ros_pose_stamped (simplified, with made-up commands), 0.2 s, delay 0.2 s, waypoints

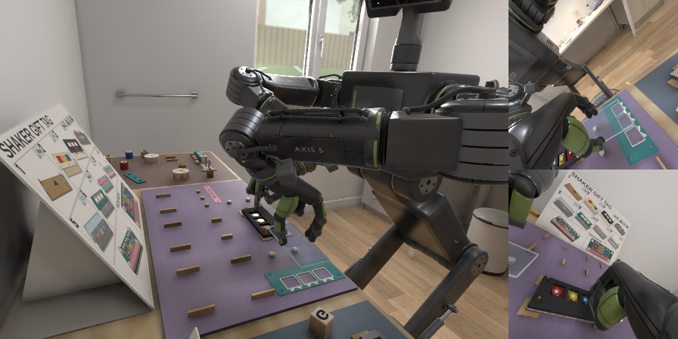R 395 -28 38, 38 -3 -93, 90 -24 37, 0, tips 21 44 80, 17 48 125, 6 44 74, -10 40 66, -23 38 59. L 403 163 64, -2 -4 -100, 100 -1 -2, 43, tips 15 -19 124, 23 -75 125, 7 -78 125, -10 -43 56, -22 -41 51. Base. Camera 683 567 345, -40 -86 -31, -91 40 5
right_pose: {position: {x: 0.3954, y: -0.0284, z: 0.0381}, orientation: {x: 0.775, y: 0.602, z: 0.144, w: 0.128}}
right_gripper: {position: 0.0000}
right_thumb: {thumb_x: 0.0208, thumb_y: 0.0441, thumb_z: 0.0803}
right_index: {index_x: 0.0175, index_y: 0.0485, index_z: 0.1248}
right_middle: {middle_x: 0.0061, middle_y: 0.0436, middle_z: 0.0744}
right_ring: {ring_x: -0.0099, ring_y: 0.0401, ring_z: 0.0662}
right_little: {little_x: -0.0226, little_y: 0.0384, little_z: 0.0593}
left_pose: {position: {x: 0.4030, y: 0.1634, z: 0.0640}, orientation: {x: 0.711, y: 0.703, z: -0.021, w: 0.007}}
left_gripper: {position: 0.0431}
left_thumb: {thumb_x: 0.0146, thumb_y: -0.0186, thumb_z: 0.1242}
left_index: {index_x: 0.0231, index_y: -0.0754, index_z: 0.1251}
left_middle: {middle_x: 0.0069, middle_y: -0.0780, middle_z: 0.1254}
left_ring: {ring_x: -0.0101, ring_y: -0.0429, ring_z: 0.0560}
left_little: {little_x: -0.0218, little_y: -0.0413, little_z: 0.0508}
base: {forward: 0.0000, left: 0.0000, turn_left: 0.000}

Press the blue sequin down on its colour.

right_pose: {position: {x: 0.3951, y: -0.0303, z: 0.0381}, orientation: {x: 0.775, y: 0.602, z: 0.144, w: 0.128}}
right_thumb: {thumb_x: 0.0208, thumb_y: 0.0442, thumb_z: 0.0803}
right_index: {index_x: 0.0175, index_y: 0.0483, index_z: 0.1248}
right_middle: {middle_x: 0.0062, middle_y: 0.0434, middle_z: 0.0746}
right_ring: {ring_x: -0.0101, ring_y: 0.0400, ring_z: 0.0656}
right_little: {little_x: -0.0226, little_y: 0.0384, little_z: 0.0592}
left_pose: {position: {x: 0.4030, y: 0.1639, z: 0.0640}, orientation: {x: 0.707, y: 0.707, z: -0.020, w: 0.003}}
left_gripper: {position: 0.0285}
left_thumb: {thumb_x: 0.0162, thumb_y: -0.0315, thumb_z: 0.1221}
left_index: {index_x: 0.0226, index_y: -0.0698, index_z: 0.1242}
left_middle: {middle_x: 0.0066, middle_y: -0.0701, middle_z: 0.1235}
left_ring: {ring_x: -0.0102, ring_y: -0.0432, ring_z: 0.0559}
left_little: {little_x: -0.0214, little_y: -0.0413, little_z: 0.0508}
base: {forward: -0.0001, left: 0.0002, turn_left: 0.000}
